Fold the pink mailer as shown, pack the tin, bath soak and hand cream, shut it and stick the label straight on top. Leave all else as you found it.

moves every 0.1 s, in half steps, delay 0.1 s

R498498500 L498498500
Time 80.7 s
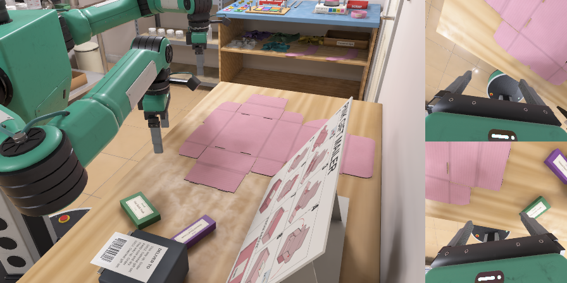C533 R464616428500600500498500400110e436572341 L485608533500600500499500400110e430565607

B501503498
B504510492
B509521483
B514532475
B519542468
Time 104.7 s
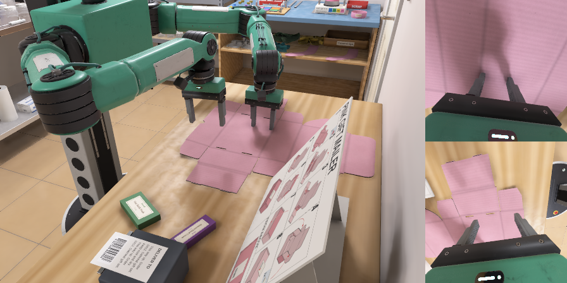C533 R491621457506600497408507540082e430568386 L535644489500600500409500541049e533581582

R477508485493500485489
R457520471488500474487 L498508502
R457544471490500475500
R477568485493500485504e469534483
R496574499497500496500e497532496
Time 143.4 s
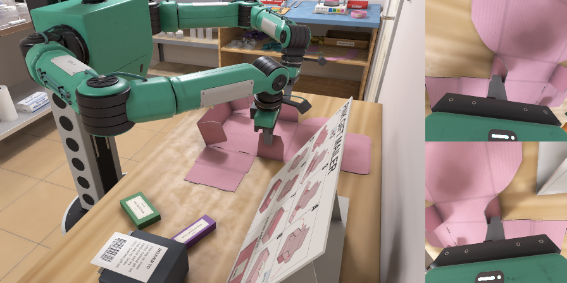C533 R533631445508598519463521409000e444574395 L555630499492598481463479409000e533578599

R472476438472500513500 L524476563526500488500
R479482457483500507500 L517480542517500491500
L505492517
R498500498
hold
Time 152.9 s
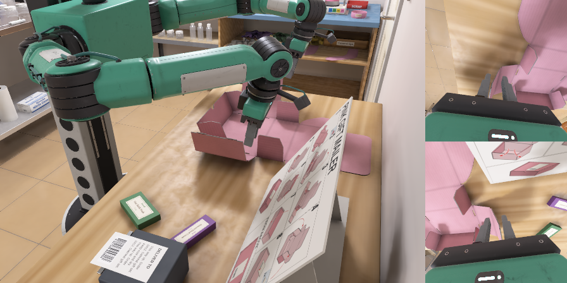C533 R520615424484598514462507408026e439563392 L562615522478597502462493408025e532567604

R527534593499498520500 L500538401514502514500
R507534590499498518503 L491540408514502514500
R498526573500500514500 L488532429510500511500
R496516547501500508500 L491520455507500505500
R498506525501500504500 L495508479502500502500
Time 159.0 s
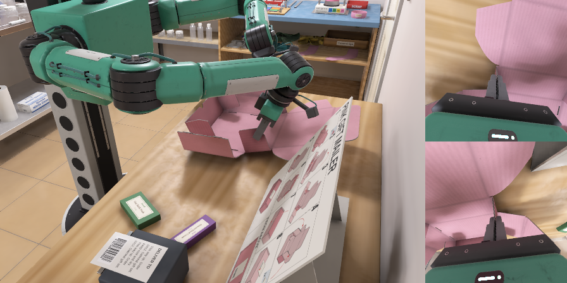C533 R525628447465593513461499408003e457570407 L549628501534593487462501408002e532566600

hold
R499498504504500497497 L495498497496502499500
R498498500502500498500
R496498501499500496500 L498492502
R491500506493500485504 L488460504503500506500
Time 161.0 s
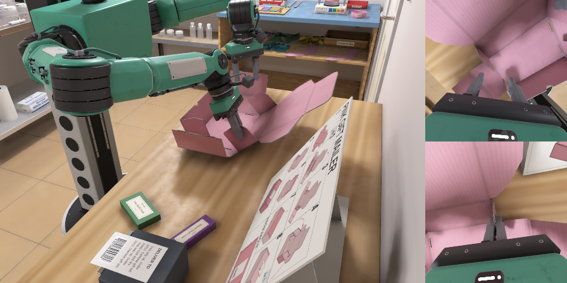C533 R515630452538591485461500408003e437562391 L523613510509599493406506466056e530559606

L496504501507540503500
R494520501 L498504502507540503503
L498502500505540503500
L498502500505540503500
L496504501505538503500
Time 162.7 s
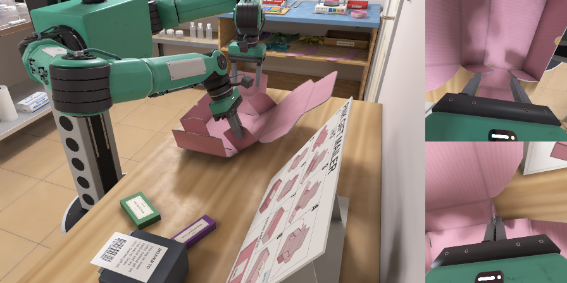C533 R515631453538591485461501408003e437562391 L522615511500600500408500538067e531562603

L441524459
L436546454500500500494
L452564465500500500494
L471582482
L489590494498500500494e504544485
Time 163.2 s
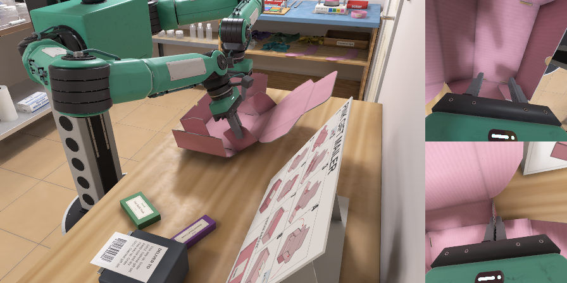C533 R515631452538591485462501408003e437562391 L511626502500600500408500539057e533565593

L498584500
L498572502500500500500
L498552502
R494518501 L500532500
R487514506 L500514500
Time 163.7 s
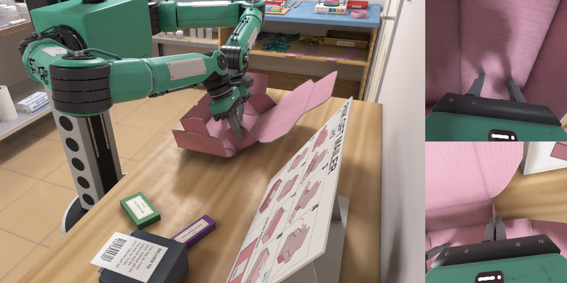C533 R515631452538591485461501408003e437562391 L510644502500600500408500538051e534576591

R477510510
R470510515
R466510516
R464512516
R466514518
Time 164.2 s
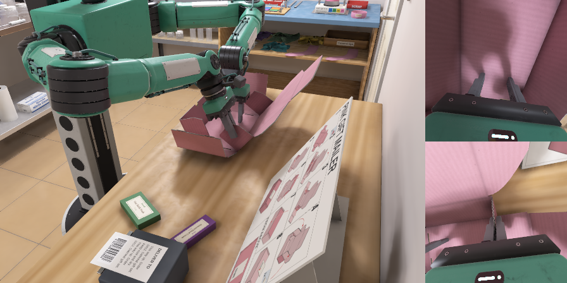C533 R510631454538591484461500408003e436562390 L510644502500600500408500539051e534576591

R468516517
R472518515
R478516512
R484514511
R489512508
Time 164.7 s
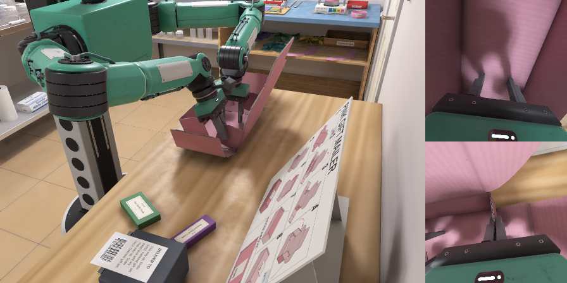C533 R504634457538591484461500408003e435563389 L510644502500600500408500539051e534576591

hold
hold
hold
R489512506
R483518509
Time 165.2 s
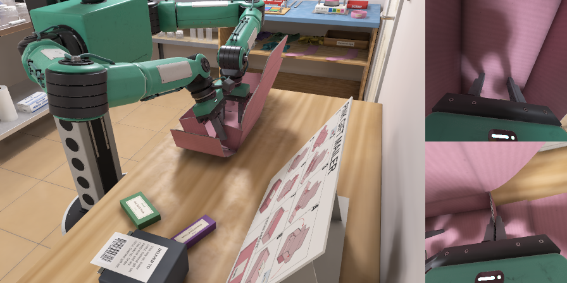C533 R504635457538591484461500408003e435564389 L510644502500600500408500539051e534576591

R479522509
R483520509 L500508500500498500503
R487516508 L498476502
R493510505 L497436505500500500505
L493404507e498448511
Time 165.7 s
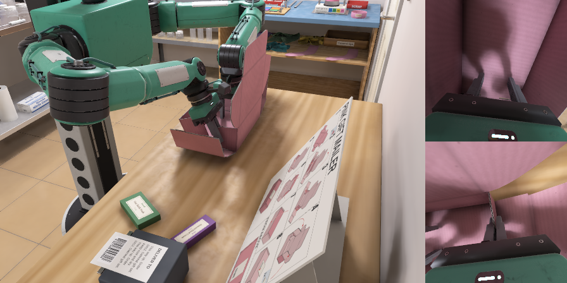C533 R501638458538591484461500408003e435565389 L510641502500600500408500539059e534575591

Re502498502 L490400512500500500504e496444511
L490404516500500500500e494448515
L492412526500502500504
L498440551
L504468572
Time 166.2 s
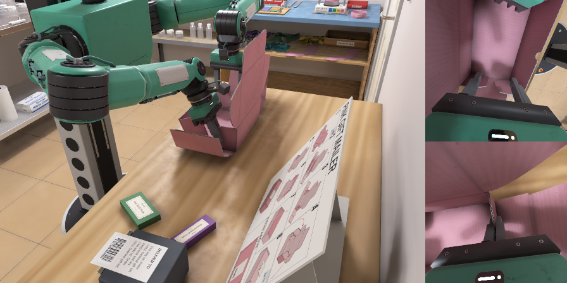C533 R500638459537592485461500408003e435564389 L508617507500600500408500540067e532562595

L507490568
L505498544
L501502518
hold
L498500500
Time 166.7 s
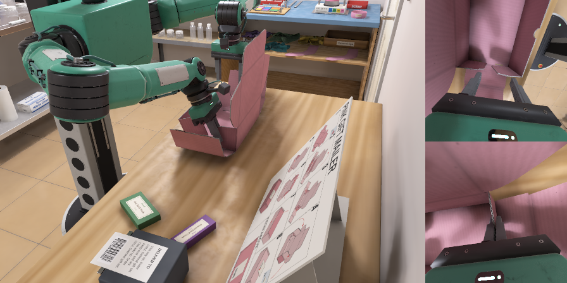C533 R500638459537592485461500408003e435564389 L509615518500600500408500540067e530562609

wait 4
L500500500
hold
hold
hold
R500506500500500502490 L497522505
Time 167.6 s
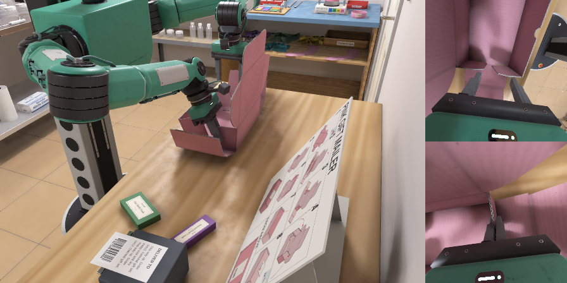C533 R500638459537592485461500408003e435564389 L509615518500600500408500540067e530562609

L493544507
L497544505e502518502
L506526497
L513510494
L517510493
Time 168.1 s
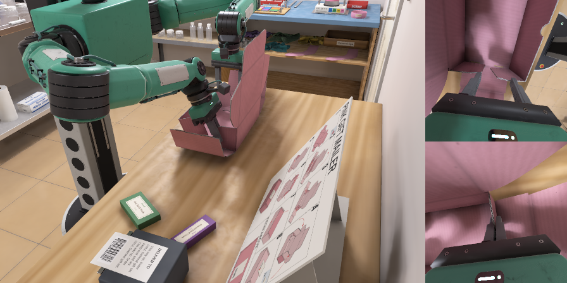C533 R500638459537592484461500408002e436564389 L509622519500600500408500540067e531565609

L521510493
L519512491
L517512491
L513512494500500500491
L508510497
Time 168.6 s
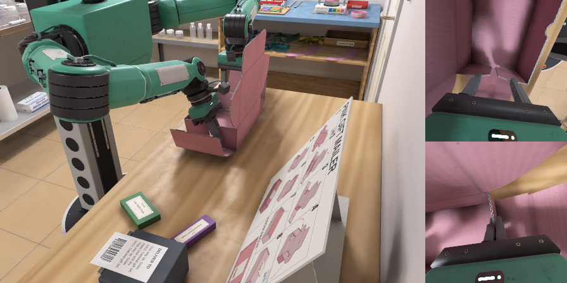C533 R500638459537592484462500408002e436564390 L514624517500600500408500540066e531566608

L502508500
hold
R500504500503500504523 L500510502
hold
R500504500500500502500
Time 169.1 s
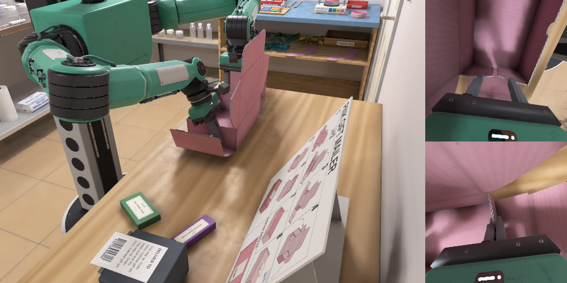C533 R500638459537592485462500408008e436564390 L516625516500600500408500540057e531567608

hold
R498492500
R490462504500502502500
R481428507
R478410502
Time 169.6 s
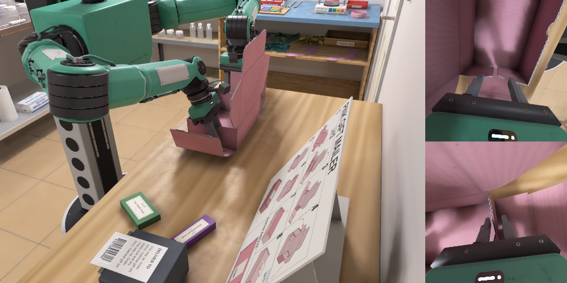C533 R500636459536592485461500408025e435563389 L516625516500600500408500540057e531567608

R482410489500500500493
R489416459
R491426431500500498488
R483446410497502494500e404492461
R472468401497502494496e394506460
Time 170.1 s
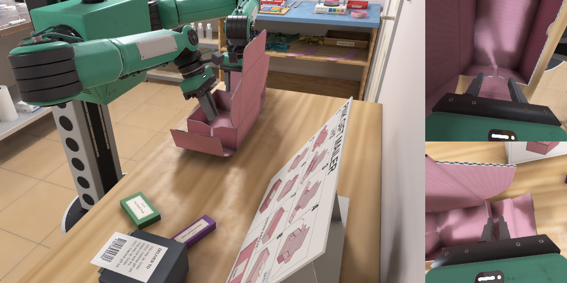C533 R496614452536592485461500408013e423554385 L516625516500600499408500540057e531567608

R463486399497500494500e387518464
R462502405497500494500e392528469
R470538428497500494500e420536479
R480568455497500494492
R491578481497500496500 L498510502
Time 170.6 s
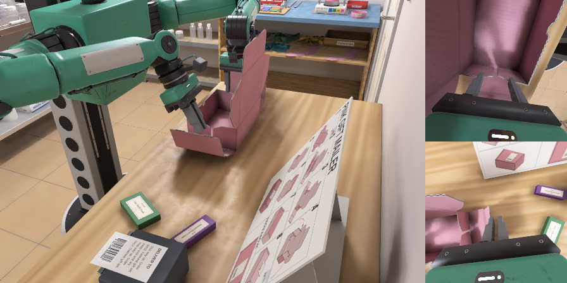C533 R488611429541590483460501408008e396559376 L516625516500600500408500540057e531567608

R500564500497500496500
R503538506
hold
hold
hold
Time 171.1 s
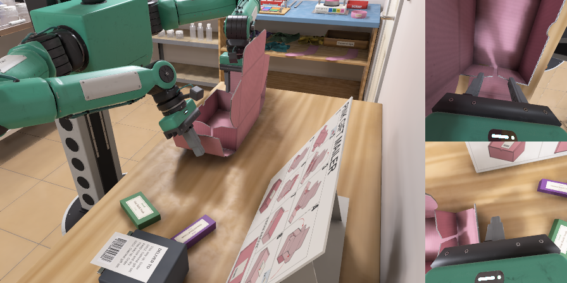C533 R487626425543588482461500408000e395565375 L516625516500600500408500540057e531567608

hold
hold
R502498502
hold
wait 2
R510510525
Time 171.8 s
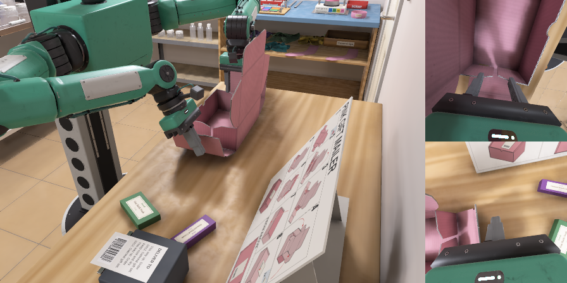C533 R487626425543588482461500408000e395565375 L516625516500600500408500540057e531567608

R522518547
R528512560
R526498561
R524484561e573480523
R523474557
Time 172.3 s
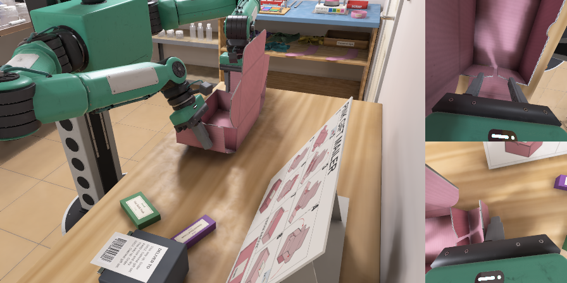C533 R492628436543588482461500408000e408565377 L516625516500600500408500540057e531567608

R523464553
R522464551500500500514
R523472555
R524484559500500500540
R524506559500500500532
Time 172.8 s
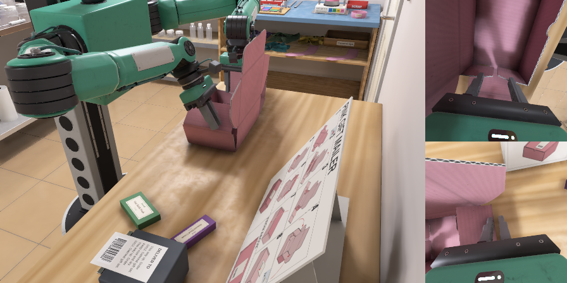C533 R499620451543588481460500408024e424558384 L516625516500600500408500540057e531567608

R523522555500500500530
R520538545 L498510502
R513550532494498503494e549518527
R504552512487498506500e546512531
R497546496479500509494
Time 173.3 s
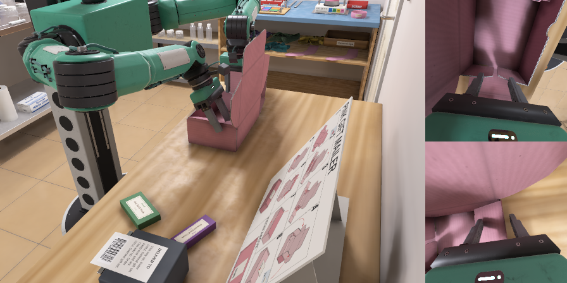C533 R503627462543588480461498408062e439560392 L516625516500600500408500540057e531567608

R492536489479500509494
R492526487485500507494
R492516485492500503494
R491508483496500501494
R491506483498500500494
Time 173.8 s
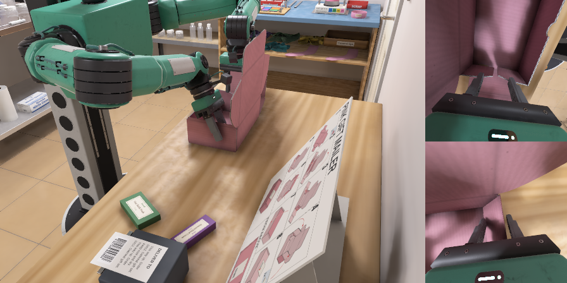C533 R502635460538587468461483409045e445562397 L516625516500600499408500540057e531567608

R493504483500500500494
R494502487500502502494
R496498490498502500494
R497498496498500500494
R500498498498500500494
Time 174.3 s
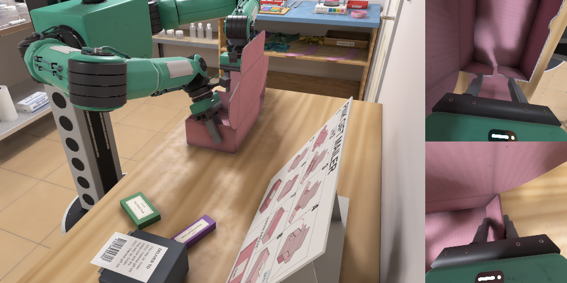C533 R501636457537587468461483409033e443562395 L516625516500600499408500540057e531567608

hold
R500498500498500500494
hold
R500500502498500500494
hold
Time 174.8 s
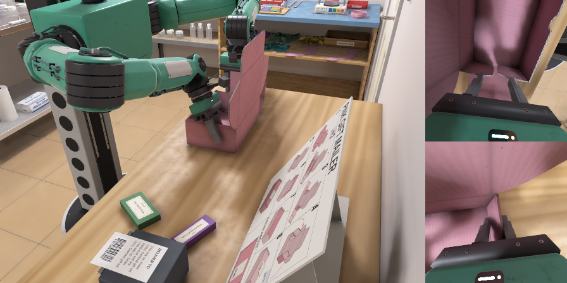C533 R501636457538587469461484409027e442562394 L516625516500600500408500540057e531567608

R500500502
hold
R500500502496500503494
hold
hold
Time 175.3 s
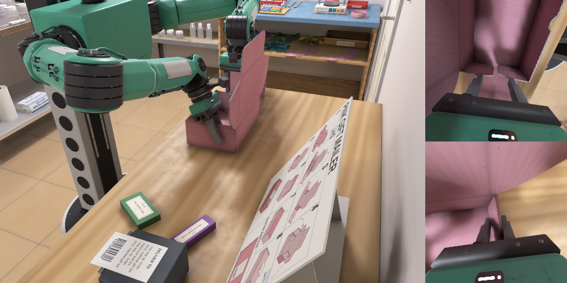C533 R501636457538587469461485409025e441562394 L516625516500600500408500540057e531567608

hold
R501500504496500503494
hold
hold
hold
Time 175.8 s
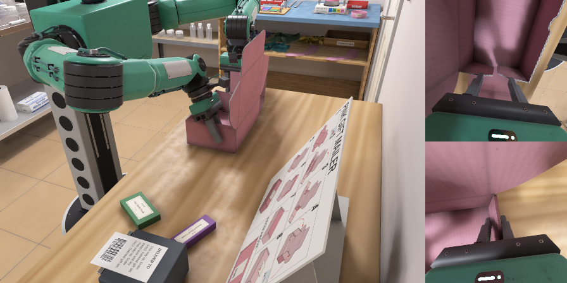C533 R501636457538587469461485409023e441562394 L516625516500600500408500540057e531567608

R501500504496500501494
hold
hold
hold
R501500504496502501494
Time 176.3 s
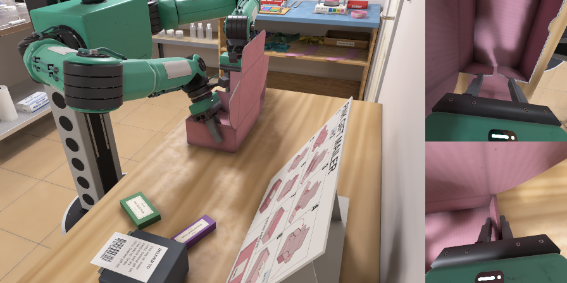C533 R501636457538587469462485409020e441562394 L516625516500600500408500540057e531567608

hold
hold
R501502504494500503500
R501502504494500503494
hold
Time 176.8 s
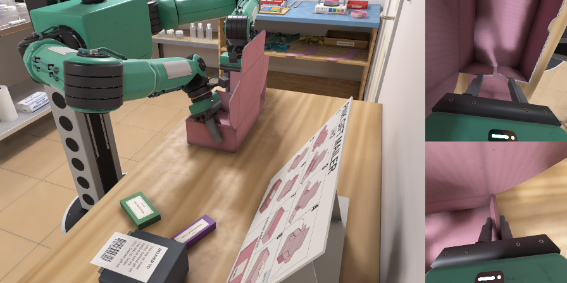C533 R501636457538587469461485409019e441562394 L516625516500600500408500540057e531567608

R501500504496500501504
hold
R501500504494500503504
hold
hold
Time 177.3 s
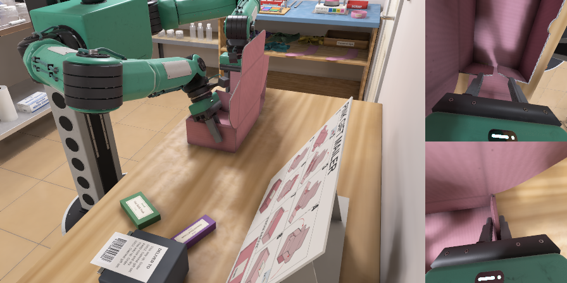C533 R501636457538587469461485409016e441562394 L516625516500600500408500540057e531567608

R501502504496500501504
hold
hold
hold
hold
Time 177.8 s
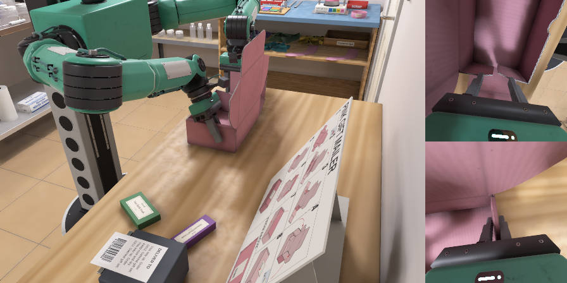C533 R501636457538587469461485409015e441562394 L516625516500600500408500540057e531567608

R503500506494500503504
R503500506496500501507
R501500504508500497500
R500502502517502493500
R500512500511502494507
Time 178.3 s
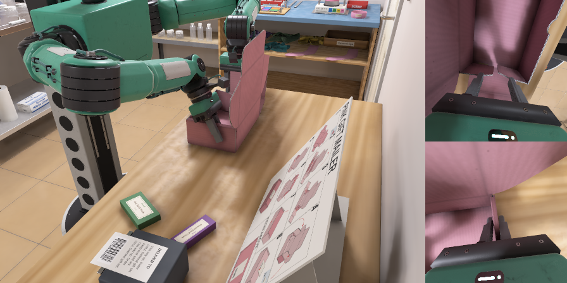C533 R501636457540588473461490408014e440563393 L516625516500600499408500540057e531567608

R500524498500500500507
R498532498496500503507
R498536498496500503500
R498538498
R498542498
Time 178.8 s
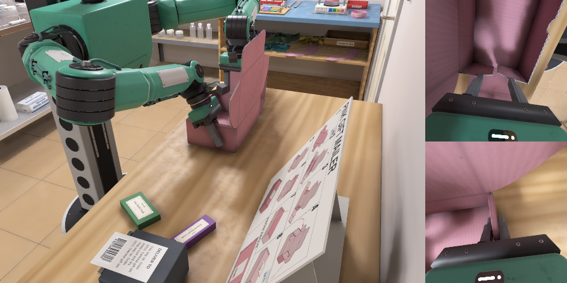C533 R501639457541588476461494408013e438566391 L516625516500600499408500540057e531567608

R500544498
R502544498
R502546498
R502548498
R503548495
